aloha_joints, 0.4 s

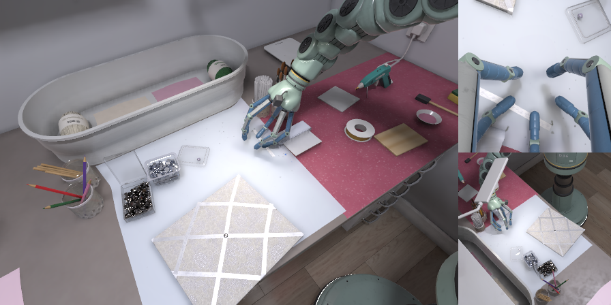R joints 54 35 0 5 38 21 -1, 543 -359 26, 44 32 -84, 35 -92 -17, 59, tips 0 -36 191, 35 -11 192, 21 29 192, -21 28 191, -33 -11 191. Torso joints 256. Camera 473 138 567, 19 -61 -77, -97 -25 -4
[0.937, 0.603, -0.006, 0.083, 0.661, 0.364, -0.009, 0.32, 0.000, -0.036, 0.191, 0.035, -0.011, 0.192, 0.021, 0.029, 0.192, -0.021, 0.028, 0.191, -0.033, -0.011, 0.191, 0.256]

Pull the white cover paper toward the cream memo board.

[0.937, 0.604, -0.006, 0.081, 0.662, 0.365, -0.008, 0.34, 0.000, -0.036, 0.192, 0.035, -0.011, 0.192, 0.021, 0.029, 0.192, -0.024, 0.032, 0.192, -0.038, -0.013, 0.192, 0.256]
